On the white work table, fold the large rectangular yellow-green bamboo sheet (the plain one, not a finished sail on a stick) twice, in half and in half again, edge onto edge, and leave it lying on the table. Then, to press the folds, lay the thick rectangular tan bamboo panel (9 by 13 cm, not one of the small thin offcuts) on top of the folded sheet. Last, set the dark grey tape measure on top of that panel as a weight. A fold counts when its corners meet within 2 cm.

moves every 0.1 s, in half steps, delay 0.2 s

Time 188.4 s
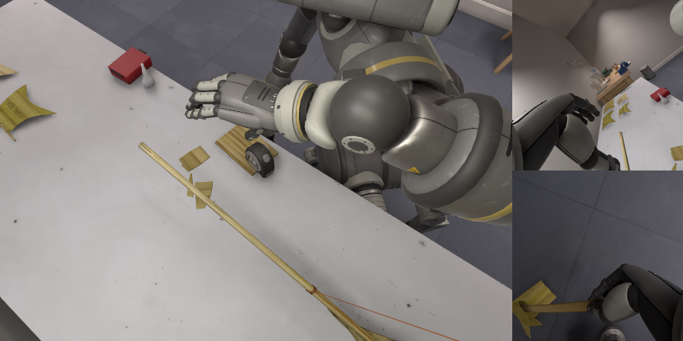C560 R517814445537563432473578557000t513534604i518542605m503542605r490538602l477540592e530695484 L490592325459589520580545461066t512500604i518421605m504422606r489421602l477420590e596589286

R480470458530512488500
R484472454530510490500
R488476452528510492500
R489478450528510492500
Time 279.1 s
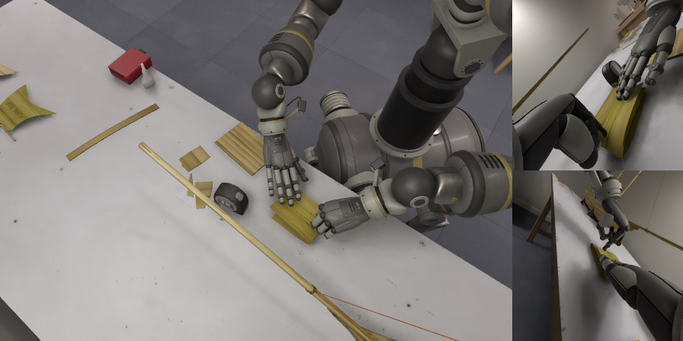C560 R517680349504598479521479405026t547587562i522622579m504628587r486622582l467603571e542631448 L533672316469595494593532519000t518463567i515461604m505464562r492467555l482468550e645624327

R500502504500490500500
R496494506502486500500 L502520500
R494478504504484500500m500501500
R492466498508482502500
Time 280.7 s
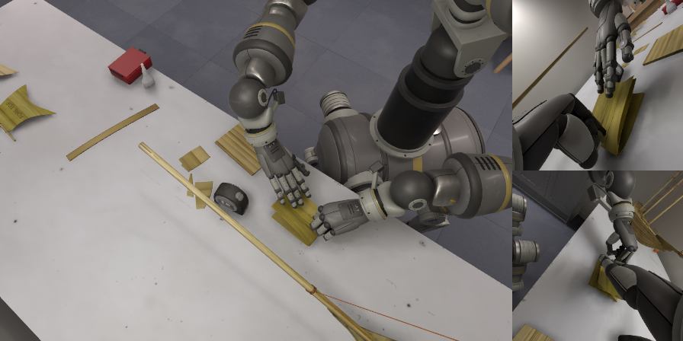C560 R512668344496600504563506423024t547587562i522622579m503625590r485622582l467603571e525610430 L533673316467594493592533519000t518463567i514460604m505464562r492467555l482468550e645625328

Li500499500
hold
R498504498
Rm500499500
Rm500503496 Li500501500
Li500502499
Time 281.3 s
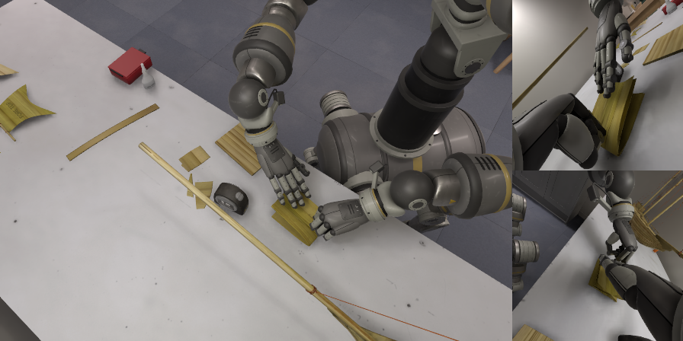C560 R512668344496600504563505423024t547587562i522622579m503626590r485622582l467603571e525610429 L533673316467594493592533519000t518463567i514459604m505464562r492467555l482468550e645625328

Li500504499
Li501504498
R500502498 Li501505498
R504510496500506500500m500499500 Li501505498
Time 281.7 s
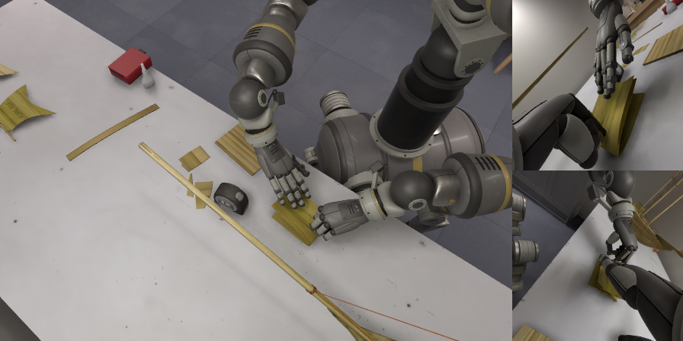C560 R512668344496600504563505423025t547587562i522622579m503626589r485622582l467603571e525610429 L533673316467594493592533519000t518463567i515461604m505464562r492467555l482468550e645625328

R510522496500512500500e502506508 Li501508497
R508530498500512500500e498502506 Li502508496
R504530498m500505494e496498500 Li501507497
R502528498500502500500e498498496 Li501506497
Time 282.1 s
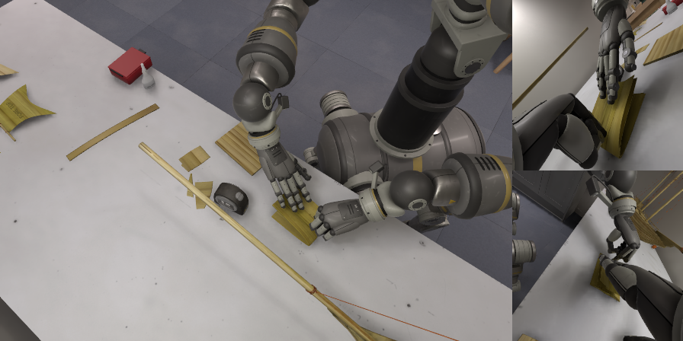C560 R514673344497600504558505418023t547587562i522622579m503623592r485622582l467603571e525611430 L533673316467594493592533519000t518463567i516462604m505464562r492467555l482468550e645625328

R500524500m501506493e502498494 L506518504i500508496
R500516500m501504494e502498496 L506508500502502496500
Rm501501497 L506494498502504496500
R500504498502500500500m500501497 L506476496500506496500i501508496
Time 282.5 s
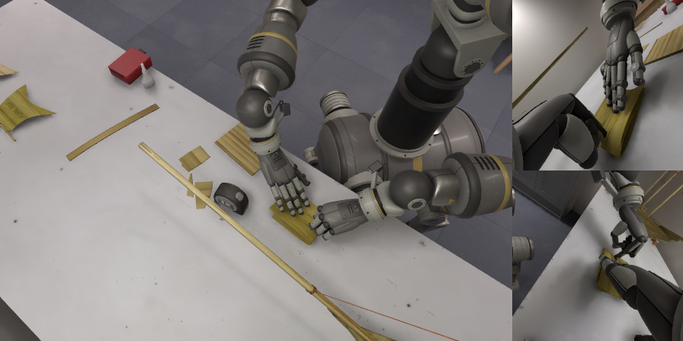C560 R514676344497600504557505418026t547587562i522622579m504629586r485622582l467603571e525611430 L533672316468595494593532518000t518463567i516465602m505464562r492467555l482468550e645624327

Rm500501497 L508464490500506496500i500505498
Rm500501496 L516474478500504496500i499498502
Rr501499500 L524498470502502494500i499496502
Rm499499497 L516520480i499497501
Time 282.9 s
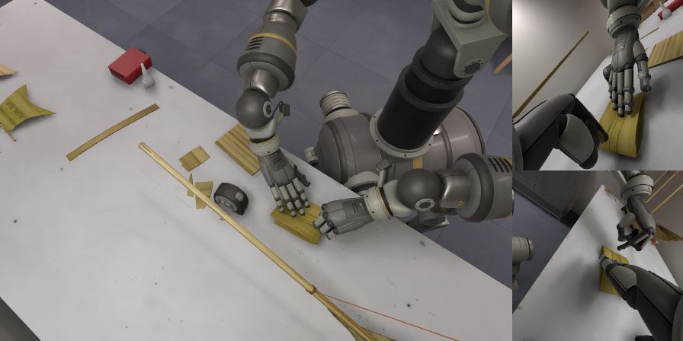C560 R514676343497600503557504418027t547587562i522622579m504631583r485622582l467603571e525611429 L535667314471595495594530515000t518463567i516467602m505464562r492467555l482468550e647618320

Rm499499499 L504532492i500498501
Rm499498502 L498534500
R500504502i500499501m499498503r500499502 L498532502
Rm499498504 L498528502i499498501
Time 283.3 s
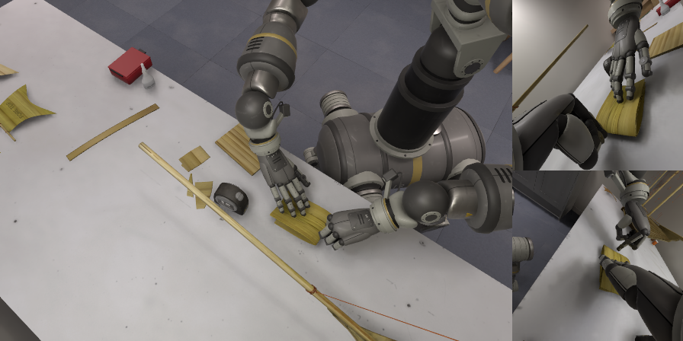C560 R514676343497600504557505418027t547587562i523623579m504631580r485622580l467603571e525611429 L537673311472596496595528515000t518463567i515463604m505464562r492467555l482468550e647617318

Ri500498501m500498505 L498522502
Ri500497503m500497505r501498502
Ri500497503m500497505r501498502 Li499494502
R500506500m500496505r501498502 Li499493502
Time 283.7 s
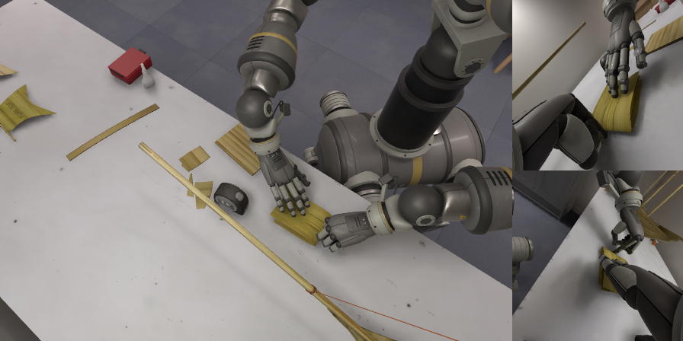C560 R514676344497600503557505418026t547587562i522621580m503631582r485622581l467603571e525611429 L537675311471596496594529515000t518463568i515464603m505464562r492467555l482468550e646618319

hold
R500506500m501496505r501499502 L500516502i498492503
R504506494 Li498491503
R508508490i500501499m501496505
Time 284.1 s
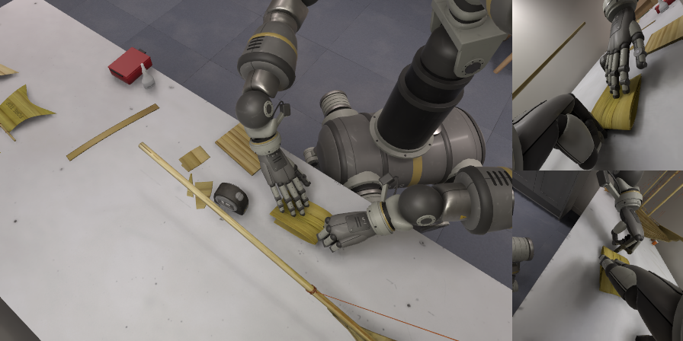C560 R514676343497600503557504418025t547587562i522619582m503630584r486621583l467603571e525611430 L537675312471596496594529515000t518463568i515464603m505464562r492467555l482468550e646618319

R510512488
R512514488r500501499
R512516486m502500501 Li498490503
R514518486m502501499r499501498
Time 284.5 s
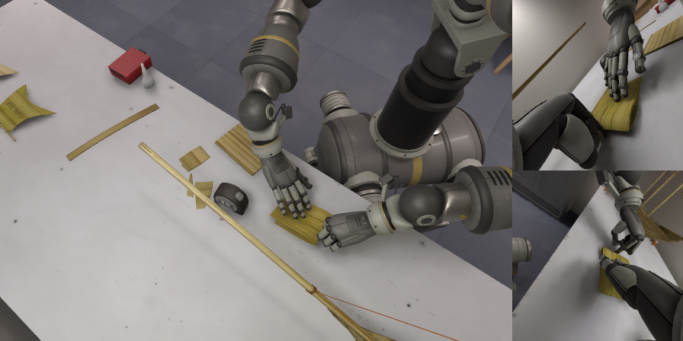C560 R516677342497600503557504418023t547587562i522620581m502625589r486621584l467603571e526611428 L537675312471596496595529515000t518463567i515463603m505464562r492467555l482468550e646618319

R516522486m502503497 Li498489503
R518524484m502502497 Li498489503
Rm503504495 Li498488503
R516522488m503505494 Li498489503
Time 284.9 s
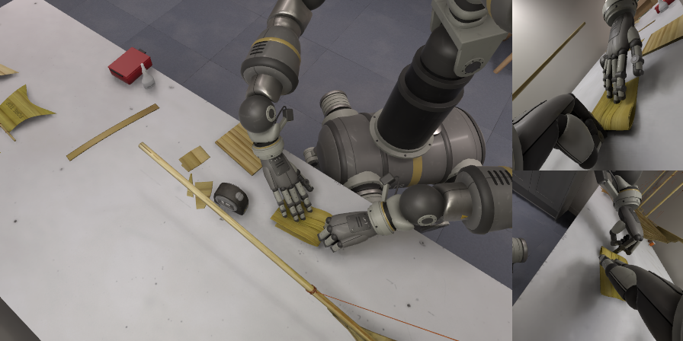C560 R516678340498600500556501417023t547587562i522620581m502624592r485621582l467603571e527612427 L537675311471596496595529515000t518463567i515463604m505464562r492467555l482468550e647618319

Rm504506493 Li498487504
R516520490m504506492 Li497486504
Rm505506492 Li498488503
Rm506506491 Li497486504
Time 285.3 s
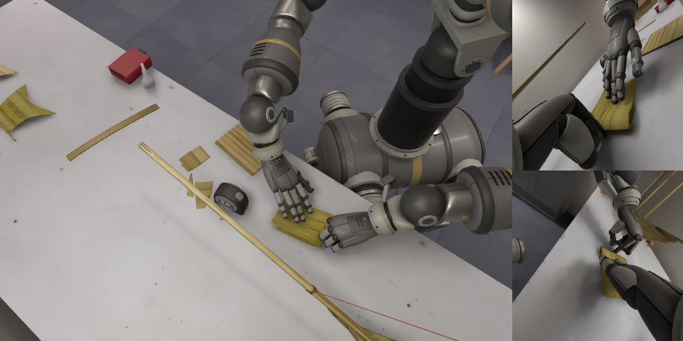C560 R516678340499600499555500417023t547587562i522620581m501625590r485622582l467603571e528613427 L537675311471596496595529515000t518463567i515463604m505464562r492467555l482468550e647618319

Rm506507490 Li497485504
Rm507507489 Li498486504
Rm507507489 Li497485504
Rm508507488 Li497484504
Rm508508487
Rm509507486 Li497483504
Rm509508485
R516512490m510507486 Li497482504
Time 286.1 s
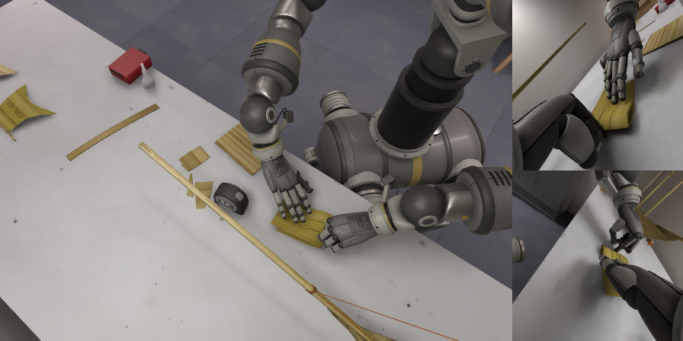C560 R516679340498600500555501416025t547587562i522620581m501628587r485622582l467603571e528613427 L538675311471596496595529515000t518463567i515463604m505464562r492467555l482468550e647618319

R506506496m510507488 Li497481504
R500502500m511507491
R494500502m511506492
R492500508508500502500i500499502m510505494r499498503 L492508502i497481504
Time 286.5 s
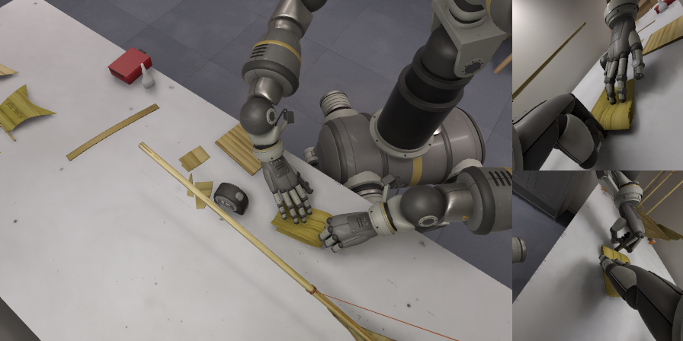C560 R515678341498600501555502417026t547587562i523622580m502629580r486623580l467603571e527612427 L538675311471596496595529515000t518463567i515462604m505464562r492467555l482468550e647618319

R492504514506508502500i501499502m498499504 L494496502i497481504
R502506514506516502500m493497508 L494478500
R516504512504524502500m493496508 L496458500i499491501e506486488
R524506512504528502500i502498503m494496507r501498503 L498454500i499497500e506482484
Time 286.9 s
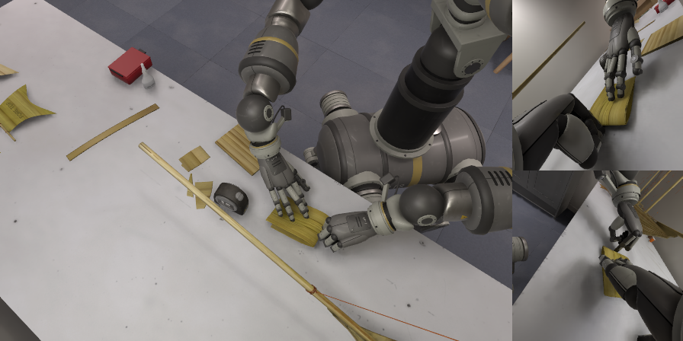C560 R514678343498600503550504413029t547587562i521622580m509634576r484623581l467603571e526612431 L537673312472596496595528515000t518463567i513448607m505464562r492467555l482468550e647617318

R524510512504530502500i502498502m494496507r502498503 L500462500i500501500e506486490
R518510508504526500500i501499501m495495508 L500476500i501508499e504492494
R514506508504520500500i501499501m496492511r501497503 Li502514497e500496496
R508506506504512500500i500499501m496491511 Li502511498
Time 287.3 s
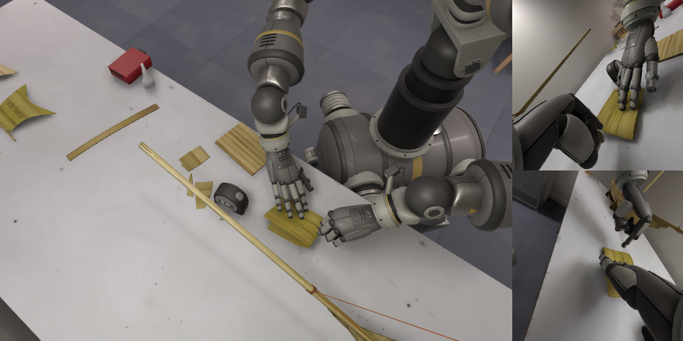C560 R519678344498600503532504405027t547587562i523619583m505634579r485623581l467603571e525615438 L537665312472596496595528515000t518463567i512446608m505464562r492467555l482468550e648615316

Ri500499500m497491510
Rm498491509r501499500 Li500503499
Ri501504494
Ri501505492m499491509r500501499
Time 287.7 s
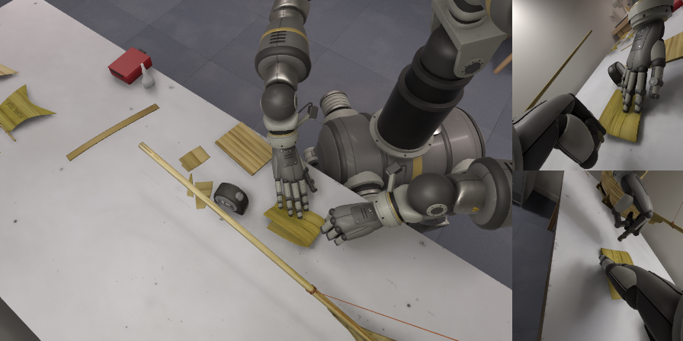C560 R520677345499600503526503403024t547587562i522616587m502631584r485620584l467603571e525615440 L537665312472596496595528515000t518463567i514458605m505464562r492467555l482468550e648614316

Ri501505491 L494504502500498500500
Ri500504492m499491510r499501499 L482506504498496502500
Ri500501497 L474510506498496504500
Ri499499502m500490510r500501499 L470518510500494504500
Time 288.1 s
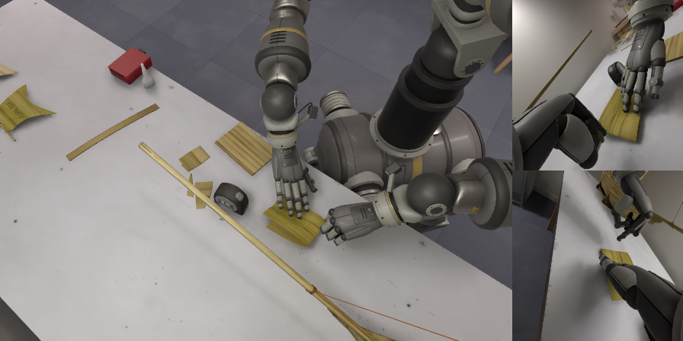C560 R520677345499600503526503403026t547587562i523621581m502630584r486621583l467603571e525615440 L536665312472596496594528516000t518463567i514460605m505464562r492467555l482468550e647617318

Rm500490510 L478526508500496504500
Rm500490510 L492534504
Ri500500501m501490510 L498532498500504500500
L496526494500510500500
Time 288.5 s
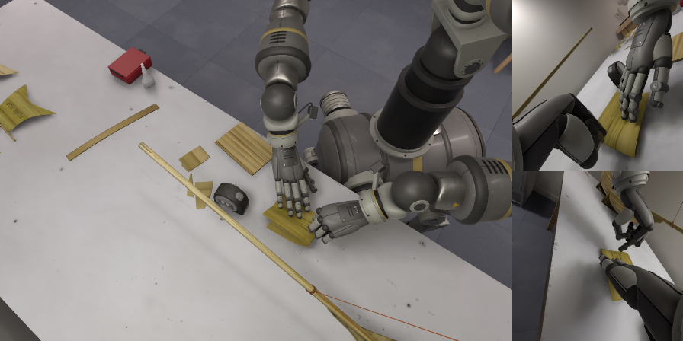C560 R520677345499600503526503403025t547587562i522620581m502629585r485622582l467603571e525615440 L531670314469595494593531519000t518463567i514460605m505464562r492467555l482468550e643623323

R500508504506504500500 L494520488500518500500
R504506504506508500500 L492514484500528498500
R508506506504510500500 L492514482500528496500
R510506508504514500500m502491509 L494514482500520498500
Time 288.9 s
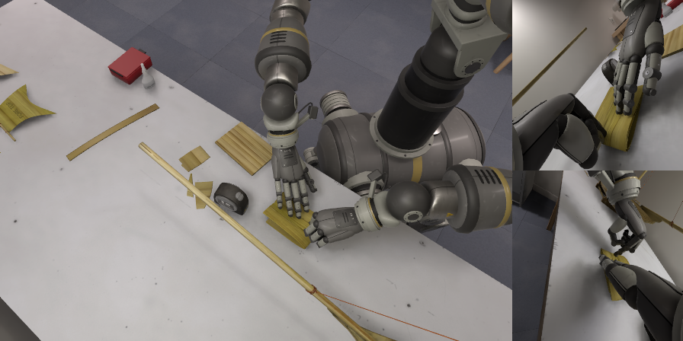C560 R521677345499600503524503403025t547587562i522621581m502629586r485622582l467603571e526616440 L529673313467594498594533509000t518463567i515462604m505464562r492467555l482468550e640616311

R510504508506514500500e498502510 L498512486500512498500i499496501
R508502506504512500500m501491509e498500508 Li499496502
R502498504504508500500
R496488504
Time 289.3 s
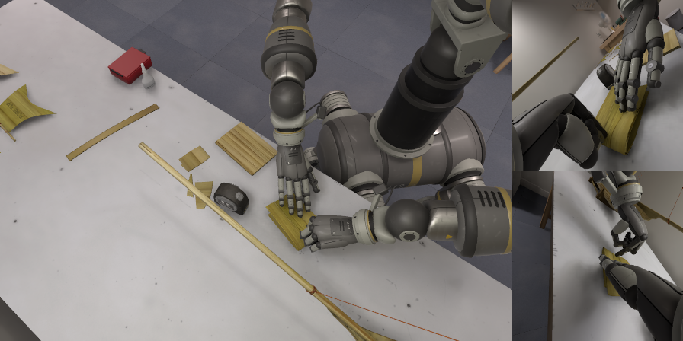C560 R523677345499600504515504401025t547587562i522621582m504628587r485622582l467603571e526617442 L528673311468595502595532496000t518463567i515463603m505464562r492467555l482468550e636609300

R488474502504496502500m500493507 Li499495502
R482464500504492502500m499494506 Li499494502
R476468498504484500500m499495504 Li499493502
R468482494502474500500m499498502 Li499493502
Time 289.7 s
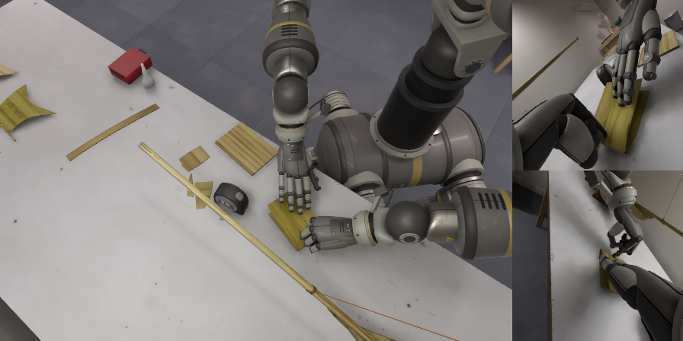C560 R522672346499600504515504401023t547587562i522621582m505625590r485622582l467603571e523614443 L528673310468595502595532496000t518463567i515463604m505464562r492467555l482468550e636609300

R462492492502468500500m499500500 Li499494501
R460498492502468500500m498501499 Li499493501
R462500490500466500500m498501499
R462500490500466500500m498501498 Li499493501
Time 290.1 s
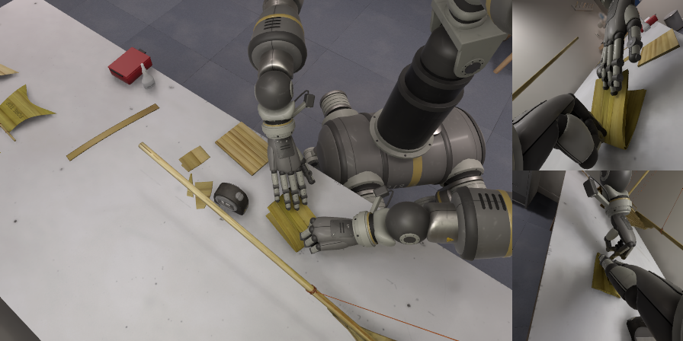C560 R515668345498600505534506406023t547587562i522621582m505625590r485622582l467603571e521609437 L528673310468595502595532496000t518463567i515460605m505464562r492467555l482468550e636609300

R468500492500472500500m499501499
R476500494500478500500m499501499 Li499496501
R486502496500486500500m500501499
Rl499500501
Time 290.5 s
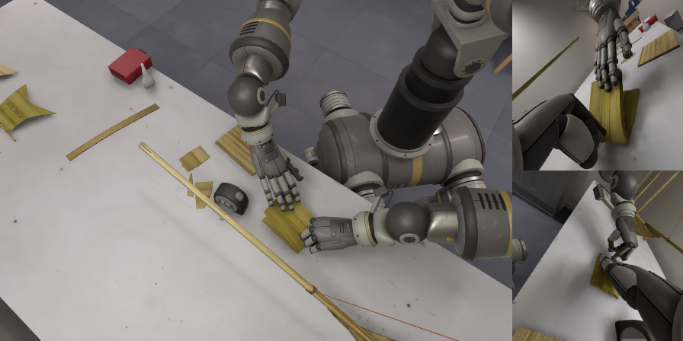C560 R508668343497600504555505417024t547587562i522621582m503627587r485622582l467603571e522606429 L528673310468595502594532496000t518463567i514458605m505464562r492467555l482468550e636609300

hold
Li499497501
Rm501500500
R496508500
